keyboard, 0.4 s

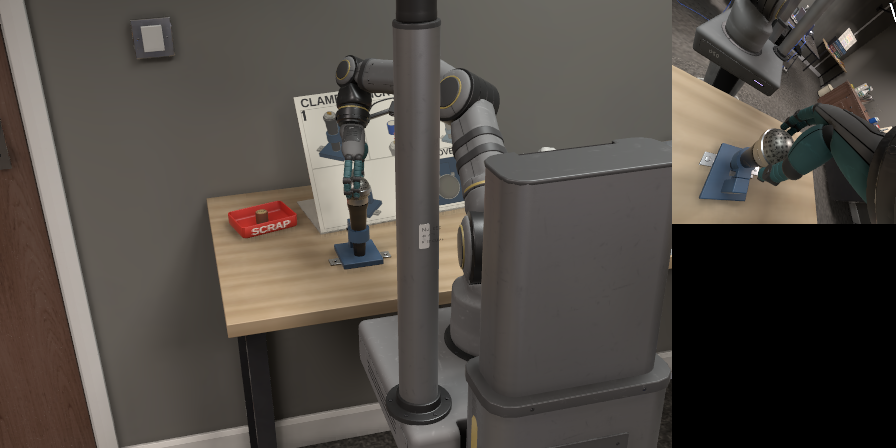R 14 547 1359, 0 100 0, -19 0 -98, 61, tips 12 3 105, 18 76 105, 3 77 106. Base. Camera 706, -2 42 91, 100 5 0

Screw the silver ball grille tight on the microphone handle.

> x29 thumb 0 12 0 index 0 -12 0 middle -1 -10 0
